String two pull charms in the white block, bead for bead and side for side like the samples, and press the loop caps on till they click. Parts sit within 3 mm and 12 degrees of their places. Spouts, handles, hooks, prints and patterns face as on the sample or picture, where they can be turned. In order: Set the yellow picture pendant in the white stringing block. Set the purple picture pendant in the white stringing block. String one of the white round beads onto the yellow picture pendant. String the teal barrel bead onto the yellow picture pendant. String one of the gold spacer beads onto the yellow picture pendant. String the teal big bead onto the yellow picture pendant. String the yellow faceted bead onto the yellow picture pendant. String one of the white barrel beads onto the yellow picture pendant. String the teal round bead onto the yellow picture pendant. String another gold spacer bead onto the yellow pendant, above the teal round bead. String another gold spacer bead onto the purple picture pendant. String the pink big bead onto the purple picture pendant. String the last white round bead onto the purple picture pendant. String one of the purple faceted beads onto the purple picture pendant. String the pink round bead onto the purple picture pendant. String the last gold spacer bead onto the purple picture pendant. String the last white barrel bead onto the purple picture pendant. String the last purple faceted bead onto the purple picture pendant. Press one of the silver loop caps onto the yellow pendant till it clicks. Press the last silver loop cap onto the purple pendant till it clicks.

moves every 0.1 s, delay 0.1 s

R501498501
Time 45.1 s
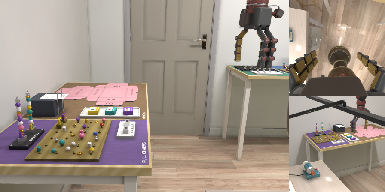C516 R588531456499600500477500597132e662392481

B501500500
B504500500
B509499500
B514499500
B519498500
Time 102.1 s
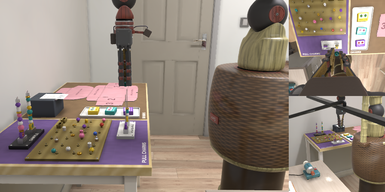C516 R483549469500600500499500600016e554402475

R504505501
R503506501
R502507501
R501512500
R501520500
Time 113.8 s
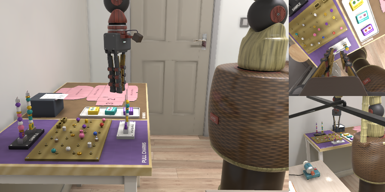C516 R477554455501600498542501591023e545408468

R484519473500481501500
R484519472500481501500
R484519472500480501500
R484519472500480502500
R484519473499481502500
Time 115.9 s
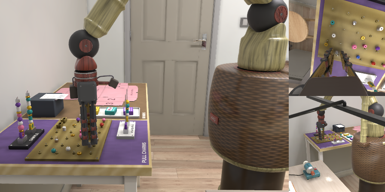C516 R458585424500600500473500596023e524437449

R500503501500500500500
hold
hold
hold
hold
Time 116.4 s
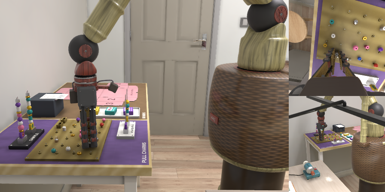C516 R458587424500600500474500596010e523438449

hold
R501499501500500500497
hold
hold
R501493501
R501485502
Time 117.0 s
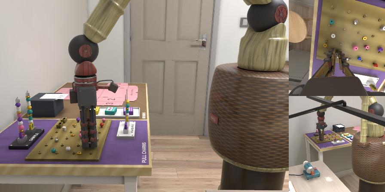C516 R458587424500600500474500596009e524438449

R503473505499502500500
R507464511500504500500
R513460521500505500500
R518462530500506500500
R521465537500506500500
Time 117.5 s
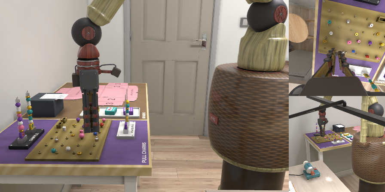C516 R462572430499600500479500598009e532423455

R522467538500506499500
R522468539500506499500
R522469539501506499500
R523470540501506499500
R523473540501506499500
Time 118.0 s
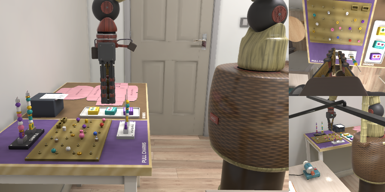C516 R472557448499600499489501599009e543411465

R522481538500505499500
R520489534500504499500
R515496526501504499500
R510499518
R506500510501501500500
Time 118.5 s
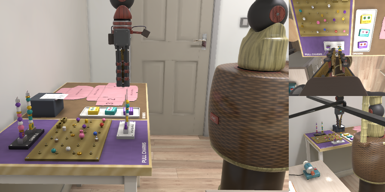C516 R482548466500600499498501600009e554403474

R504499505
hold
hold
hold
hold
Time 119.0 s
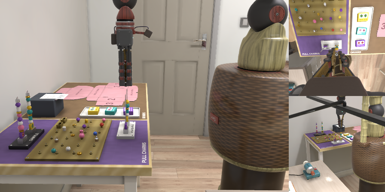C516 R483549468500600500499500600009e555402475

R502501501
R504503502
R504504502
R503505501
R502506500
R501508500
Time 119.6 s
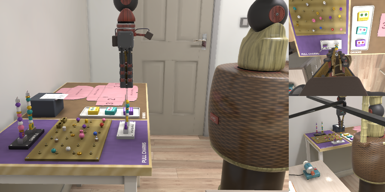C516 R484551469500600500499500600009e553403475

R501513501
R501518501
R501517501
R500512500500500500514
R502507500
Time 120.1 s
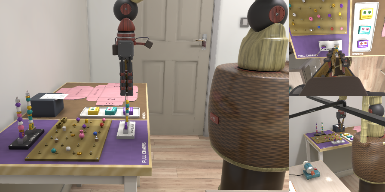C516 R484559469500600500499500600009e549407475

R501503500
R501500501
R501499501
hold
hold
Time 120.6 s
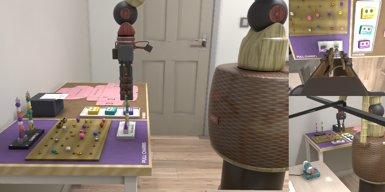C516 R484561469500600500499500600023e547408475

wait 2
R495498500
R488497500
R477496498500503500500
R469498494500506500500
R465503482500509501500
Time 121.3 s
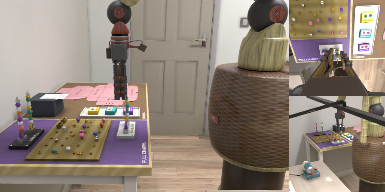C516 R475561467500600500503500600023e543411474

R466509470500511501500
R468513462500512501500
R469514459500513500500
R470515459499513501500
R471515459499513501495
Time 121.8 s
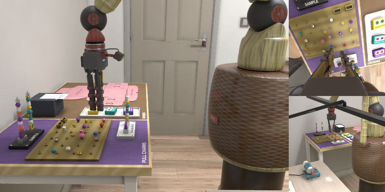C516 R458568448501600500525499597023e530423464

R471515459499512501500
R471515459499512501500
R470515459499513501500
R471514460499513501500
R474513465499511501500
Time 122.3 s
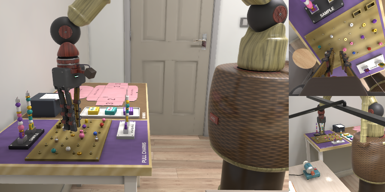C516 R442577426501600500546500589018e519440451

R478511471500509501500
R484507479499507501500
R489503485499505502500
R495501493
R498499496499501501500
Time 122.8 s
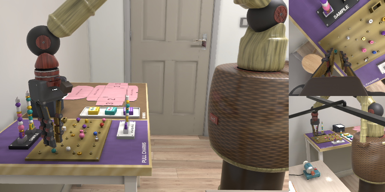C516 R434581415500600500556500583018e515449446

hold
R500499501
R501499502500500500500
hold
R501499501
R501503501
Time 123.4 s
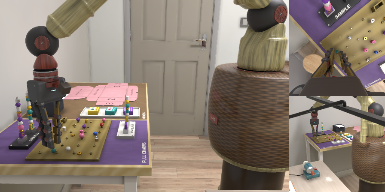C516 R434581414500600499557501582018e515450445

R501508501
R501511501
R501510501500500500491
R501506501
R501503501
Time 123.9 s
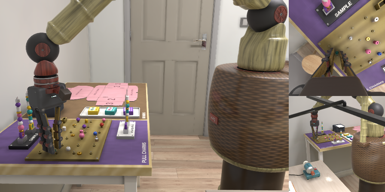C516 R434587414500600500557500582018e514454445

hold
hold
hold
hold
R501498502500500500496
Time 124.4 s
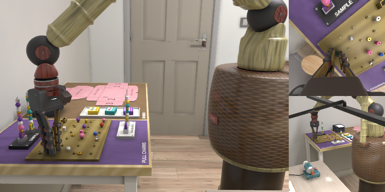C516 R434587414500600500557500582012e513454445

hold
R501498501
hold
R501497501
R501492501
R502484502
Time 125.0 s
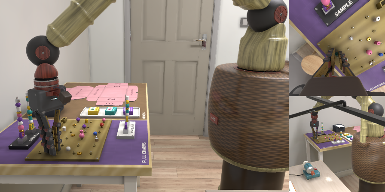C516 R434587414500600500557500582011e514454445

R507475507500497500500
R513468515500493500500
R523467526500490500500
R532470534500489499500
R537474539500488499500
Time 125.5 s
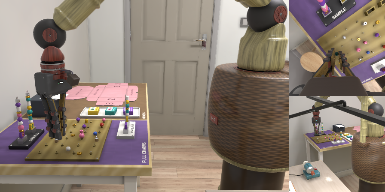C516 R439575420499600500549501587011e519441449

R537475539500488499500
R536476539501488499500
R536475539501488499500
R537475539501488499500
R537475539500488499500
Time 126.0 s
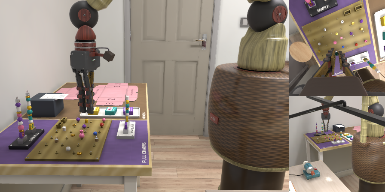C516 R459561442499600499527501596011e536417463

R537476540500488499500
R536476539501488499500
R533481536501489499500
R529485532501490499500
R523492525501493499500
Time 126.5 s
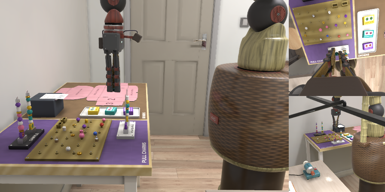C516 R476551460499600499508501600011e549406471

R516496518501495499500
R510499511500497499500
R505499506500498499500
R503499503
hold
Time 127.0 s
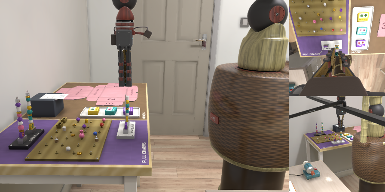C516 R483549469500600500499500600011e554403475

hold
hold
R502501500
R503503500e493501499
R503505501
R502505501
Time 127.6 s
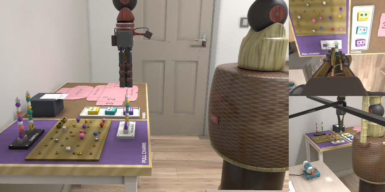C516 R484550469500600500499500600011e554403475

R502508501
R501509500
R501511500
R501511501500500500512
R501508501
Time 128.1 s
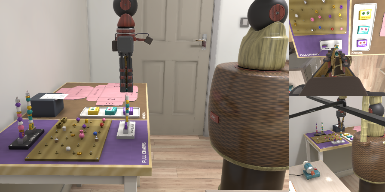C516 R484556469500600500499500600011e550405475

R501504501
hold
hold
hold
hold
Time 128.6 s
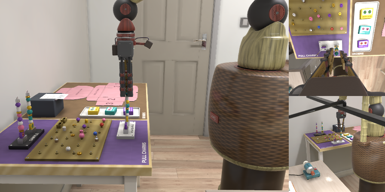C516 R484558469500600500499500600023e549406475

hold
R501493500
R501486500
R500480499
R498478496
R492482485
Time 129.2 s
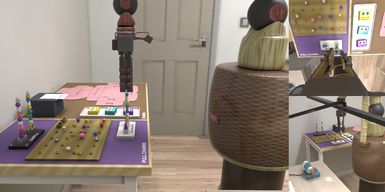C516 R484551468500600500499500600023e553403475

R484487473
R479492462500500500500
R475494456
R474498453
R475504454
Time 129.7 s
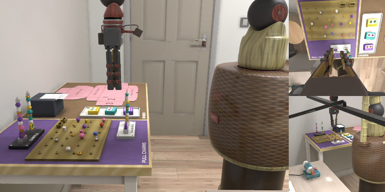C516 R473548448500600500499500600023e547406466

R477515458
R478524461
R480532464
R481535466
R482537468
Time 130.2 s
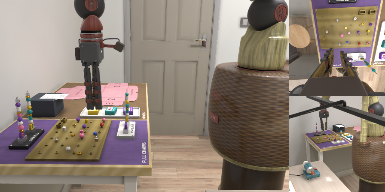C516 R462559428501600501499499600023e537417455

R482536470
R485533474
R488529479
R493523487
R496517494
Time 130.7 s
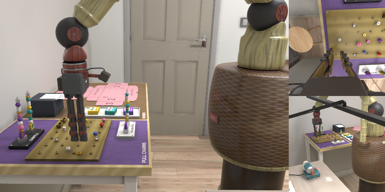C516 R454578413501600500499500600023e525437444

R499510499
R500505501
hold
hold
hold
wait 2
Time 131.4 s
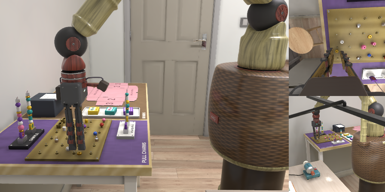C516 R453582412500600500499500600023e523439443

R501498502
hold
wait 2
R501503501
R501508501
R501511501
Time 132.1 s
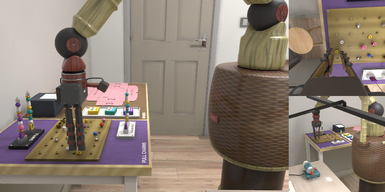C516 R453583412500600500499500600023e523439443

R501510501500500501486
R502507501
R501503501
R500500501
hold
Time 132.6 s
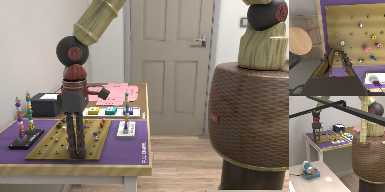C516 R453588412499600500499500600019e522443443

hold
hold
R501498501499500500496
hold
R501498501500500500500
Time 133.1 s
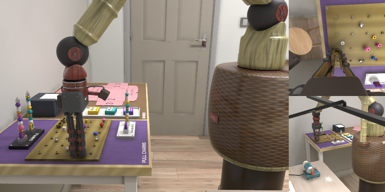C516 R453588412499600499499501600012e522443443

hold
hold
R501492501
R501485502
R503474506
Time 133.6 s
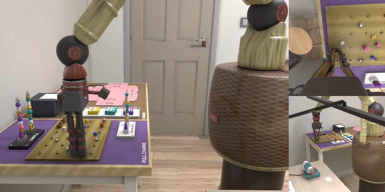C516 R453585412499600500499500600012e523441443

R507467512
R512463522
R518466533
R522470540
R523472542
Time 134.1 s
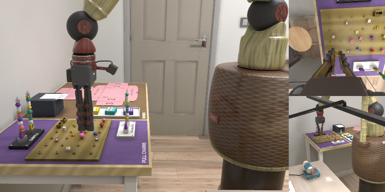C516 R459570423499600499499501600012e529428449

R523474542
R523474542
R524475543
R523474543
R523476543
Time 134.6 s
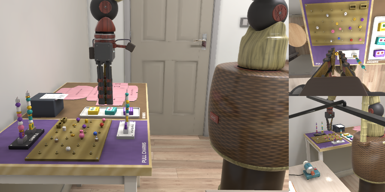C516 R471557445499600499499501600012e541413462

R523479543
R522485540
R519491534
R514497526
R509500518
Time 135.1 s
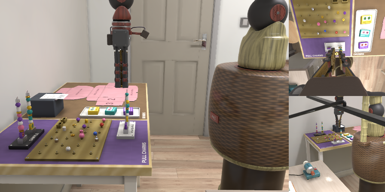C516 R481549465499600499499501600012e552403473

R506500510
R504499505
R503498503
hold
hold
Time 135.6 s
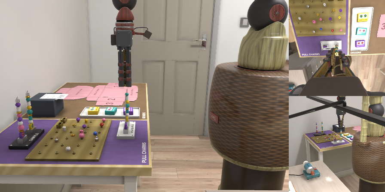C516 R483549469499600500499500600012e554402475

hold
hold
hold
R501499500
R501499499
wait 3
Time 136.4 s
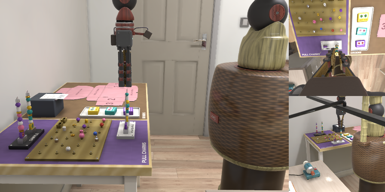C516 R483550469499600500499500600012e554402475

R503501501
R506503501
R505505501
R503505500
R501507500
R501508501500500500511
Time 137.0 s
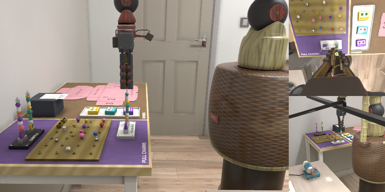C516 R484552469499600500499500600012e553403475

R501506501
R501503501
R501501500
hold
hold
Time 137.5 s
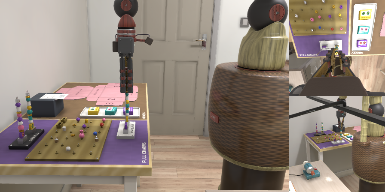C516 R484555469500600500499500600017e551405475

hold
hold
hold
R501492501
R501486501
R500479500
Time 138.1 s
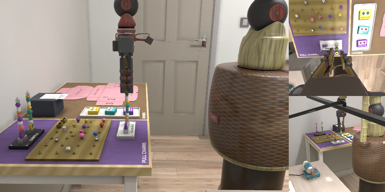C516 R484553469499600500499500600023e553403475

R498478499
R489486495500502500500
R481499490500504499500
R472514485500507499500
R465522481500510500500
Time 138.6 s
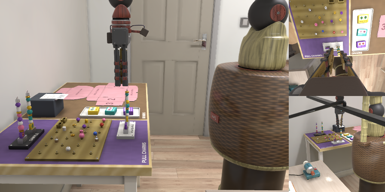C516 R477550464500600500505500600023e549405473

R463527480500512501500
R462527479500512501495
R462527479499512501500
R461527479499512501500
R462528480500512501500
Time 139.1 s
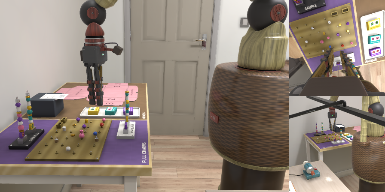C516 R456565453501600500526500596020e530422467

R462527480500512502500
R468526483500510502500
R475523486499508502500
R484519491
R491514496
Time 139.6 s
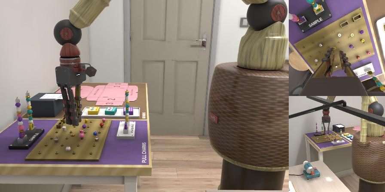C516 R441579444501600500541500591018e518439461

R497508500
R499503501500500501500
R501501501
hold
hold
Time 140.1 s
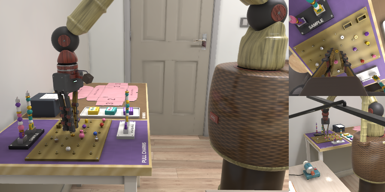C516 R440582444500600500541500591018e517441461

hold
hold
hold
R501498502
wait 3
R501503501
R501508501
R501511501
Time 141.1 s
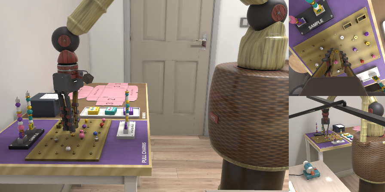C516 R440583444500600500541500591018e516442461

R501510500500500500491
R501507500
R501503501
hold
R501499501
